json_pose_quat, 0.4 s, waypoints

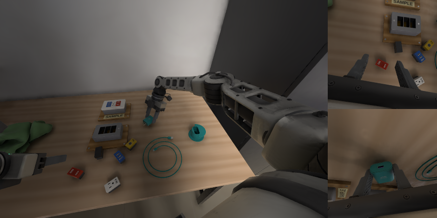R 549 -158 153, -17 43 -88, -93 -36 0, 46. L 414 216 270, 48 -22 -85, -42 -91 0, 62. Base. Head -25 42. Camera 116 -36 624, 67 -32 -67, -43 -90 0
{"right": {"position": [0.549, -0.158, 0.153], "rotation": [0.135, -0.802, 0.547, 0.199], "gripper": 0.046}, "left": {"position": [0.414, 0.216, 0.270], "rotation": [0.059, 0.938, -0.207, 0.272], "gripper": 0.062}, "base": [0.000, 0.000, 0.000], "head": [-0.443, 0.733]}

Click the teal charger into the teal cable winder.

{"right": {"position": [0.535, -0.186, 0.196], "rotation": [0.019, -0.780, 0.604, 0.161], "gripper": 0.036}, "left": {"position": [0.414, 0.215, 0.270]}, "base": [0.000, 0.000, -0.001], "head": [-0.440, 0.733]}
